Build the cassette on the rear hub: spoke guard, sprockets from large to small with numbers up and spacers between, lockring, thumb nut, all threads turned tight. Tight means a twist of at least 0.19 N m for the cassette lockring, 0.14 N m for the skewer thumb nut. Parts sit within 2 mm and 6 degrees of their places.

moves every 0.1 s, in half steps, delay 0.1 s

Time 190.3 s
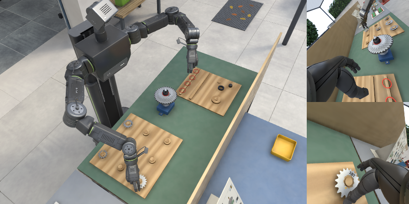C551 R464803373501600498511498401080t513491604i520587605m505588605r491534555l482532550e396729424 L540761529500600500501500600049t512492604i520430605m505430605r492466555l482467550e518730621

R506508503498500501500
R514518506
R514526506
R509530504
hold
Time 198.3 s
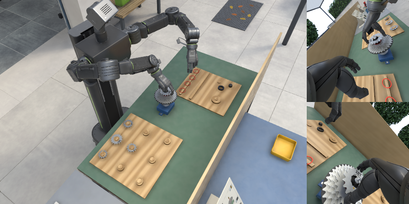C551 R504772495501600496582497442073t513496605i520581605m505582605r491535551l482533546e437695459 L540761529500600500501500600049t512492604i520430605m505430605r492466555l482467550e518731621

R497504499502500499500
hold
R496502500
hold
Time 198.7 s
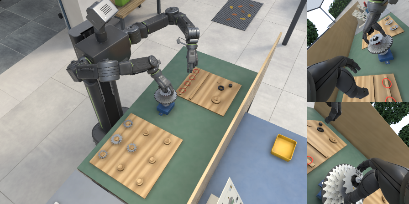C551 R504773495501600497582497442073t513496605i520581605m505582605r491535551l482533546e437696459 L540761529500600500501500600049t512492604i520430605m505430605r492466555l482467550e518731621

R495500498
R499500498
hold
R500500500
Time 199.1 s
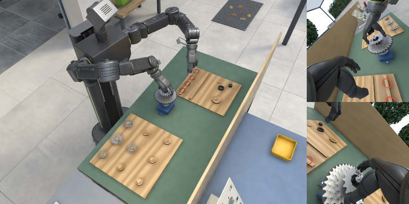C551 R504773494501600497582497442073t513496605i520581605m505582605r491535551l482533546e437696459 L540761529500600500501500600049t512492604i520430605m505430605r492466555l482467550e518731621

R498500501
R496502502
R494502501
hold
R495502498
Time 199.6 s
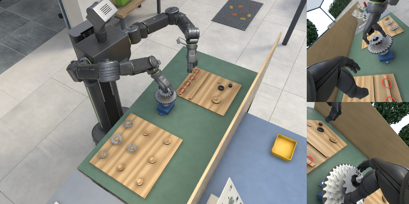C551 R504773495501600497582497442073t513496605i520581605m505582605r491535551l482533546e437696459 L540761529500600500501500600049t512492604i520430605m505430605r492466555l482467550e518731621

R497508499
R497516499
hold
hold
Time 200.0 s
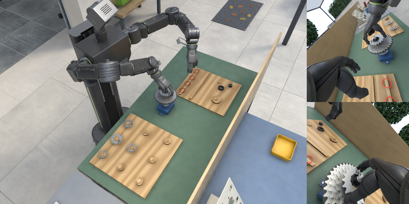C551 R504775494501600497582497442073t513496605i520581605m505582605r491535551l482533546e438697459 L540761529500600500501500600049t512492604i520430605m505430605r492466555l482467550e518731621

Rt499505500i500498500
hold
hold
hold
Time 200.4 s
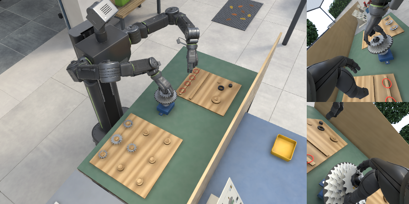C551 R504776494501600497582497442072t513496604i520581605m505582605r491535551l482533546e438697459 L540761529500600500501500600049t512492604i520430605m505430605r492466555l482467550e518731621

R497500499t500503501m500499500 L495512498500496500500
Rt500501500i500499500 L492526498500490500500
Rt500499500i500501500m500501500 L487550498500482500500
R496496500t500499500i500502500m500502500 L482570496497476499500
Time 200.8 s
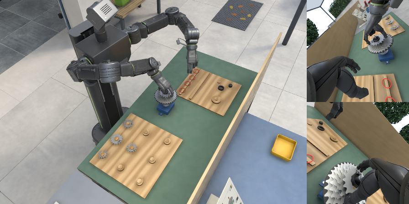C551 R504776494501600497582497442073t513495604i520581605m505582605r491535551l482533546e438697459 L540764529500600500498500600049t512492604i520430605m505430605r492466555l482467550e517731622

R496484500t500498500i500502500m500502500 L479592495497470499500
R498468501t500498500i500503500m500503500 L475608495497464499500
R498446501t500497499m500504500r500500502l500500501 L474618494497460499500
R496430497500498500500t500498500i500503500 L472620494497460499500
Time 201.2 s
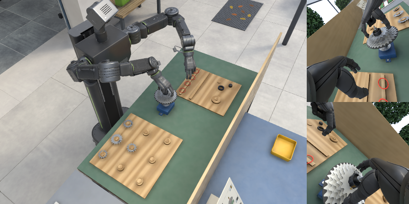C551 R504773495501600497582497442079t513493604i520585605m505585605r491535551l482533546e437695459 L537779528500600500481500598049t512492604i520430605m505430605r492466555l482467550e516734624

R490426481500496500500l500500501 L472612494497462499500
R478436459500492500500r500500502l500500501e446470467 L474600494496466497500
R466458428500486500500l500500501e429482443 L479580495497474499500
R454478402503480501500l500500501e410498421 L484558495497480499500
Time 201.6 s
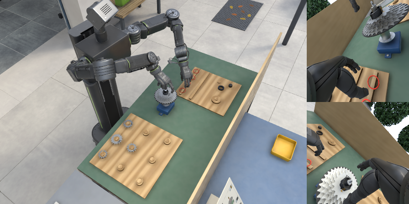C551 R502763491501600497583497444080t513491604i520587605m505587605r492535554l482533548e429691454 L534797527501600499461501592049t512492604i520430605m505430605r492466555l482467550e517737622

R447492383503476501500r500500501l500500501e397512410 L487534498
R442500375503474501500e387524408
R441502373503474501500r500499501l501500501e383530417
R442502375501474502500
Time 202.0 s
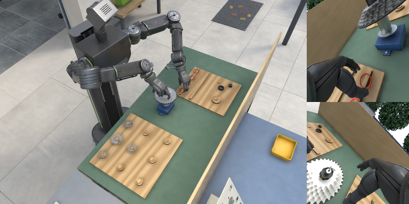C551 R495761473501600499590498456080t513491604i520587605m505587605r492534555l481533549e412693440 L532802527501600498455502589049t512492604i520430605m505430605r492466555l482467550e518738621

R447502383501476502500 L498500501
R452502394501478502500
R461502414501482502500
R470500435500486500500
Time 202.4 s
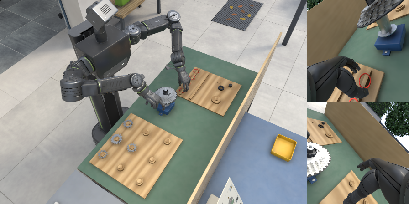C551 R486762453500600500595500469080t513491604i520587605m505587605r492534555l482533550e396699432 L532803527501600498455502589049t512492604i520430605m505430605r492466555l482467550e518738621

R479500461500492500500
hold
hold
hold
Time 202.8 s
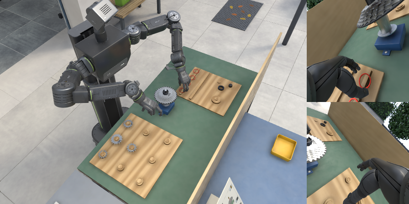C551 R484762448500600500596500472080t513491604i520587605m505587605r492534555l482533550e391701430 L532803527501600498455502589049t512492604i520430605m505430605r492466555l482467550e518738621

hold
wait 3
L497508499
L497520499
L497528499
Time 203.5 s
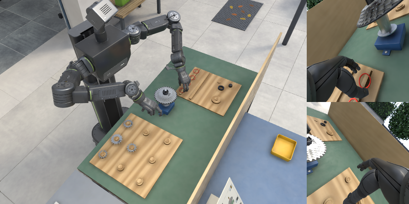C551 R484762448500600500596500472080t513491604i520587605m505587605r492534555l482533550e391701430 L532804527501600498455502589049t512492604i520430605m505430605r492466555l482467550e518739621

L497530499
L497522499
L498512501
L498504501
